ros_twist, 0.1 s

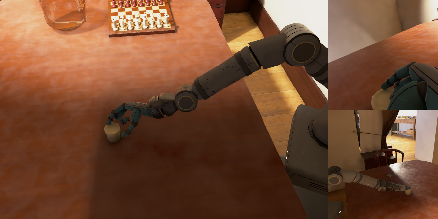R 664 307 56, 35 80 -48, 92 -40 0, 36, tips 13 6 104, 13 72 105, 5 37 62. Camera 326 787 752, 25 -63 -73, -93 -38 1

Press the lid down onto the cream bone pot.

twist: {linear: {x: -0.012, y: 0.000, z: -0.026}, angular: {x: 0.00, y: 0.00, z: 0.00}}
gripper: {position: 0.035}
thumb: {thumb_x: 0.000, thumb_y: 0.000, thumb_z: 0.000}
index: {index_x: 0.000, index_y: 0.000, index_z: 0.000}
middle: {middle_x: 0.000, middle_y: 0.000, middle_z: 0.000}
